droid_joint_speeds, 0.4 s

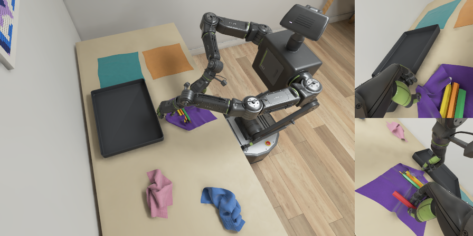R joints 102 28 -104 109 62 -66 76, 498 -31 825, -2 1 -100, 97 24 -1, 10, tips 15 33 125, 21 59 125, 4 58 125, -13 55 122, -27 55 109. L joints 90 4 -88 37 88 -54 2, 699 11 831, 0 -1 -100, -85 52 0, 29, tips 15 -25 124, 21 -69 126, 4 -69 125, -12 -70 122, -28 -72 109. Torso joints 260. Base. Camera 861 637 1835, -17 -49 -85, -95 32 0

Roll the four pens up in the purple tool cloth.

[0.00, 0.00, 0.00, 0.00, 0.00, 0.00, 0.00, 1.00, 0.000, 0.000, 0.000, 0.000, 0.000, 0.000, 0.000, 0.000, 0.000, 0.000, 0.000, 0.000, 0.000, 0.000, 0.000, 0.11, 0.57, 0.01, 0.64, 0.21, -0.11, -0.23, 0.63, 0.000, 0.006, 0.000, 0.000, -0.007, 0.000, 0.000, -0.005, 0.000, 0.000, -0.007, 0.000, 0.000, -0.005, 0.000, -0.002, 0.000, 0.000, 0.000]
